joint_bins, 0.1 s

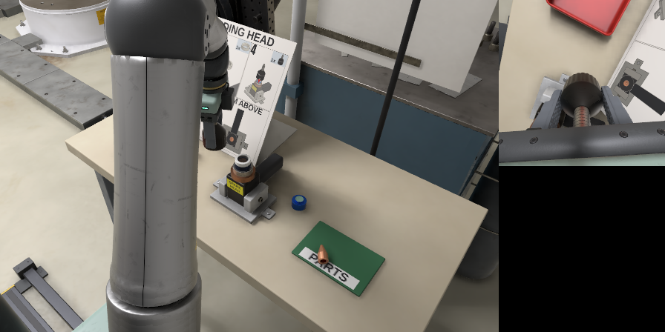R joints -30 21 7 101 -3 58 -81, 445 288 117, 0 -1 -100, 87 49 0, 51. Torso joints 410. Camera -49 -219 674, 57 47 -68, 64 -77 0

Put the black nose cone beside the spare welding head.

117 135 117 128 132 119 153 96 128
